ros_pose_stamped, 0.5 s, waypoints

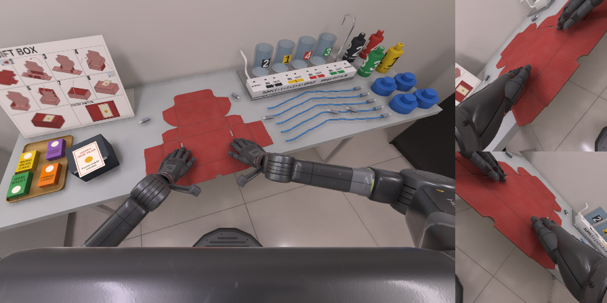R 378 -68 839, 8 4 -100, 88 46 8, 31, tips 55 104 75, 27 144 95, 5 155 98, -18 145 97, -39 120 89. L 331 164 839, 9 0 -100, -99 7 -9, 31, tips 55 -104 75, 27 -144 97, 3 -156 99, -18 -145 97, -39 -120 89. Base. Head 0 58. Camera 59 0 1456, 53 0 -85, 0 -100 0
right_pose: {position: {x: 0.3784, y: -0.0676, z: 0.8390}, orientation: {x: 0.518, y: 0.854, z: 0.036, w: 0.022}}
right_gripper: {position: 0.0305}
right_thumb: {thumb_x: 0.0552, thumb_y: 0.1038, thumb_z: 0.0746}
right_index: {index_x: 0.0271, index_y: 0.1439, index_z: 0.0955}
right_middle: {middle_x: 0.0047, middle_y: 0.1549, middle_z: 0.0982}
right_ring: {ring_x: -0.0180, ring_y: 0.1452, ring_z: 0.0970}
right_little: {little_x: -0.0392, little_y: 0.1204, little_z: 0.0885}
left_pose: {position: {x: 0.3310, y: 0.1644, z: 0.8388}, orientation: {x: -0.682, y: 0.730, z: -0.032, w: 0.033}}
left_gripper: {position: 0.0310}
left_thumb: {thumb_x: 0.0551, thumb_y: -0.1038, thumb_z: 0.0746}
left_index: {index_x: 0.0273, index_y: -0.1440, index_z: 0.0967}
left_middle: {middle_x: 0.0034, middle_y: -0.1556, middle_z: 0.0994}
left_ring: {ring_x: -0.0175, ring_y: -0.1453, ring_z: 0.0970}
left_little: {little_x: -0.0391, little_y: -0.1203, little_z: 0.0886}
base: {forward: 0.0000, left: 0.0000, turn_left: 0.000}
head: {pan: 0.000, tilt: 1.013}

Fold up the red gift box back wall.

right_pose: {position: {x: 0.3538, y: -0.0688, z: 0.8375}, orientation: {x: 0.553, y: 0.832, z: 0.030, w: 0.018}}
right_gripper: {position: 0.0283}
right_thumb: {thumb_x: 0.0559, thumb_y: 0.1046, thumb_z: 0.0741}
right_index: {index_x: 0.0271, index_y: 0.1434, index_z: 0.0965}
right_middle: {middle_x: 0.0049, middle_y: 0.1519, middle_z: 0.1030}
right_ring: {ring_x: -0.0175, ring_y: 0.1446, ring_z: 0.0979}
right_little: {little_x: -0.0396, little_y: 0.1220, little_z: 0.0853}
left_pose: {position: {x: 0.3279, y: 0.1661, z: 0.8370}, orientation: {x: -0.647, y: 0.762, z: -0.028, w: 0.026}}
left_gripper: {position: 0.0285}
left_thumb: {thumb_x: 0.0553, thumb_y: -0.1045, thumb_z: 0.0741}
left_index: {index_x: 0.0264, index_y: -0.1438, index_z: 0.0954}
left_middle: {middle_x: 0.0070, middle_y: -0.1484, middle_z: 0.1067}
left_ring: {ring_x: -0.0178, ring_y: -0.1457, ring_z: 0.0967}
left_little: {little_x: -0.0396, little_y: -0.1221, little_z: 0.0861}
base: {forward: 0.0002, left: -0.0001, turn_left: 0.000}
